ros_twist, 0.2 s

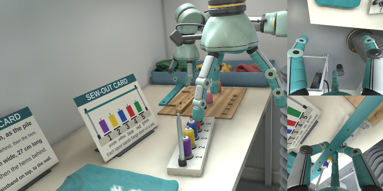R 498 -258 200, 11 -5 -99, -89 45 -12, 17, tips 0 -27 147, 5 8 144, -12 6 143. L 554 319 321, 0 0 -100, 0 -100 0, 142, tips 0 82 147, 71 -41 147, -71 -41 147. Camera 753 822 506, -9 -95 -29, -99 12 -11

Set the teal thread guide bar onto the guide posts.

right_twist: {linear: {x: 0.012, y: 0.210, z: 0.073}, angular: {x: 0.03, y: -0.02, z: 0.07}}
right_gripper: {position: 0.002}
right_thumb: {thumb_x: 0.000, thumb_y: 0.000, thumb_z: 0.000}
right_index: {index_x: 0.000, index_y: 0.000, index_z: 0.000}
right_middle: {middle_x: 0.000, middle_y: 0.000, middle_z: 0.000}
left_twist: {linear: {x: 0.000, y: 0.000, z: 0.000}, angular: {x: 0.00, y: 0.00, z: 0.00}}
left_gripper: {position: 0.142}
left_thumb: {thumb_x: 0.000, thumb_y: 0.000, thumb_z: 0.000}
left_index: {index_x: 0.000, index_y: 0.000, index_z: 0.000}
left_middle: {middle_x: 0.000, middle_y: 0.000, middle_z: 0.000}
